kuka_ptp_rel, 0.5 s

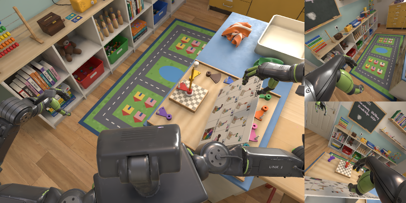R joints 107 115 -58 102 126 -97 -23, 220 -487 1109, 14 18 -97, 87 44 21, 47, tips 15 17 124, 24 79 126, 6 79 125, -10 40 65, -21 39 59. L joints 90 66 -53 121 88 -86 61, 423 216 1079, 0 -34 -94, -100 0 -1, 63, tips 15 -8 125, 24 -86 126, 6 -86 125, -10 -40 66, -21 -39 59. Torso joints 327. Base. Camera -84 -14 1713, 53 -13 -84, -33 -94 -6

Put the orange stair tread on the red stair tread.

R: PTP_REL {A1 16.34, A2 14.37, A3 -8.18, A4 -0.56, A5 4.43, A6 0.50, A7 -27.28}
R: SET_thumb({thumb_x 0.1, thumb_y 1.6, thumb_z 0.3})
R: SET_index({index_x 0.3, index_y -0.1, index_z 0.0})
R: SET_middle({middle_x -0.5, middle_y -1.5, middle_z 0.0})
R: SET_ring({ring_x 0.1, ring_y -0.4, ring_z 1.1})
R: SET_little({little_x -0.2, little_y 0.0, little_z 1.2})
L: PTP_REL {A1 -0.14, A2 0.11, A3 -0.03, A4 0.11, A5 -0.06, A6 0.15, A7 0.00}
L: GRIP(63.0)
SET_torso({t1 0.9})
